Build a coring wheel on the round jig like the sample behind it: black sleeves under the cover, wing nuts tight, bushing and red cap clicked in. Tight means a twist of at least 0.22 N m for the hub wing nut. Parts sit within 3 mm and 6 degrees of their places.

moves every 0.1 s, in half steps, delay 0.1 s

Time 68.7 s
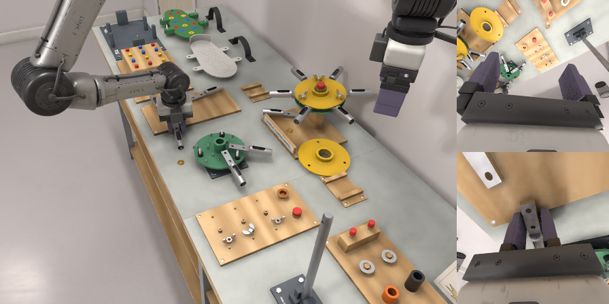C543 R458690473497600509597501524026e400617420 L568602390500600500464500407094e577570470

hold
hold
hold
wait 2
R500460500500508500500
R502422498498518498500
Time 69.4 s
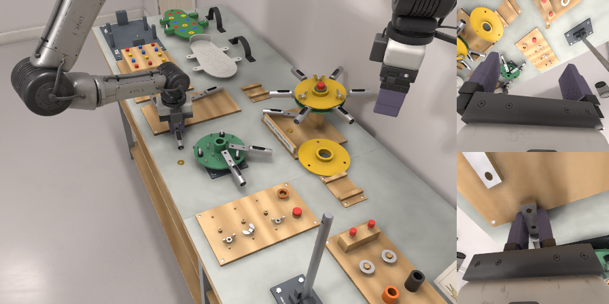C543 R458690473497600509597501524018e400617420 L568602390500600500464500407094e577570470

R512410480496532498500
R527422456494544500500
R549454423494550500500
R566482399492552500500e516498478
R574498385492552500500
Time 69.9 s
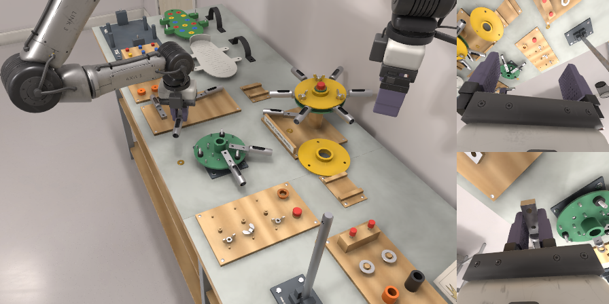C543 R466672462500600505599501489018e397613417 L568602390500600500464500407094e577570470

R574502385494550500500
R568510391494550500500
R560518405492548500500
R537536443494534500500
R514548480496520500500
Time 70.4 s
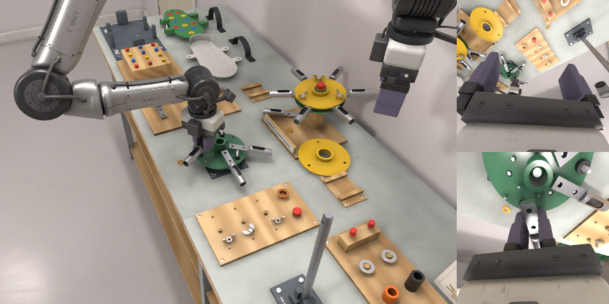C543 R482674436500600500587500451018e405615411 L568602390500600500464500407094e577570470

R498538500
hold
R500500500500500500500
hold
hold
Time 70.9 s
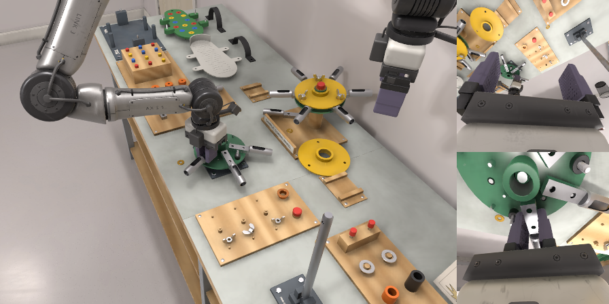C543 R484681434500600499582499443018e407617413 L568602390500600500464500407094e577570470

R500504500
R500506500
R500508500
R500508500
R500510500
